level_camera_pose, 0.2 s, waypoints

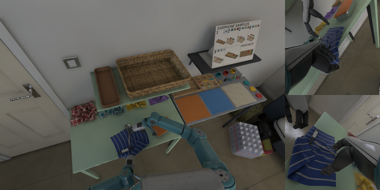R 22 1027 382, 0 100 0, -100 0 -6, 82, tips 16 -1 125, 21 95 126, 4 96 125. L -14 1079 183, 0 100 4, -1 4 -100, 18, tips 15 -30 125, 21 -63 125, 4 -63 125. Base. Camera 1095, 5 81 58, 100 -6 0
R506757346500600500400500494082t500500500i500500500m500500500 L496770296500600504499504400018t500500500i500500500m500500500 B500500500

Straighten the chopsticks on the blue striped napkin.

R503758346500600500400500491071t500506500i500496500m500494500 L496768296500600504501504400027t500503500i500496500m500497500
